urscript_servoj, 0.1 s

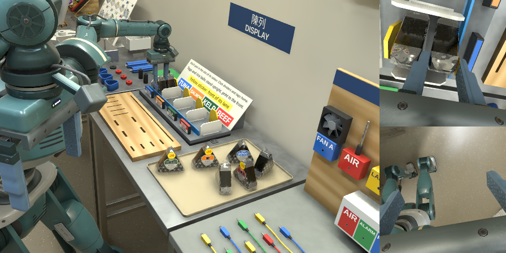R joints 165 58 -125 99 -49 115 -142, 324 -331 412, 0 0 -100, 0 -100 0, 110. L joints 80 119 -89 74 97 -84 -91, 113 735 97, 0 0 -100, -72 -70 0, 35. Torso joints 385. Base. Camera 591 -670 725, -20 84 -50, 96 27 7
servoj([2.8817, 1.0135, -2.1898, 1.7308, -0.8617, 2.0158, -2.4713]) # right
rq_move(0) # right
servoj([1.3985, 2.0834, -1.5519, 1.2975, 1.6862, -1.4692, -1.5878]) # left
rq_move(174) # left
set_torso([0.385])
set_base([0.000, 0.000, 0.0000])

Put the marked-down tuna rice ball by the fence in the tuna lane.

rq_move(168) # left
set_base([0.000, 0.000, -0.0005])
